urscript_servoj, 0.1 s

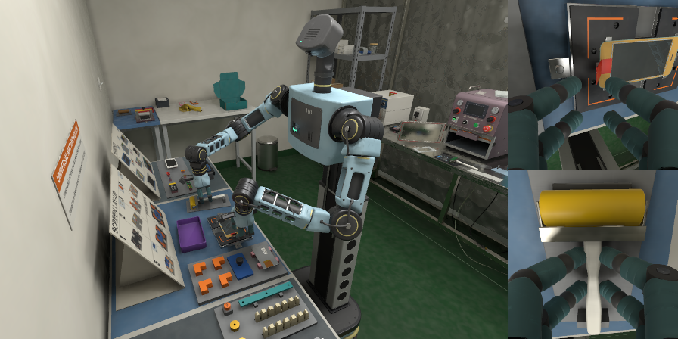R joints 38 39 -51 92 56 -95 137, 458 -222 27, -9 1 -100, -15 -99 1, 7, tips 19 -11 130, 19 11 130, -19 13 131, -19 -13 131. L joints 16 20 -30 107 47 -98 130, 405 74 55, -5 -38 -93, 0 -93 38, 20, tips 19 18 131, 19 -18 131, -19 -18 131, -19 18 131. Torso joints 787. Base. Camera 685 845 708, -36 -82 -45, -92 40 -1
servoj([0.6620, 0.6879, -0.8856, 1.6029, 0.9769, -1.6591, 2.3922]) # right
rq_move(240) # right
set_thumb([0.019, -0.011, 0.130]) # right
set_index([0.019, 0.011, 0.130]) # right
set_middle([-0.019, 0.013, 0.131]) # right
set_ring([-0.019, -0.013, 0.131]) # right
servoj([0.2833, 0.3561, -0.5195, 1.8713, 0.8189, -1.7174, 2.2675]) # left
rq_move(210) # left
set_thumb([0.019, 0.018, 0.131]) # left
set_index([0.019, -0.018, 0.131]) # left
set_middle([-0.019, -0.018, 0.131]) # left
set_ring([-0.019, 0.018, 0.131]) # left
set_torso([0.787])
set_base([0.000, 0.000, 0.0000])

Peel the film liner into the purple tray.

servoj([0.6612, 0.6884, -0.8863, 1.6047, 0.9748, -1.6573, 2.3925]) # right
rq_move(255) # right
set_thumb([0.019, -0.007, 0.128]) # right
set_index([0.019, 0.003, 0.127]) # right
set_middle([-0.019, 0.004, 0.127]) # right
set_ring([-0.019, -0.004, 0.126]) # right
servoj([0.2848, 0.3530, -0.5223, 1.8626, 0.8159, -1.7119, 2.2643]) # left
rq_move(211) # left
set_base([0.000, 0.000, 0.0001])
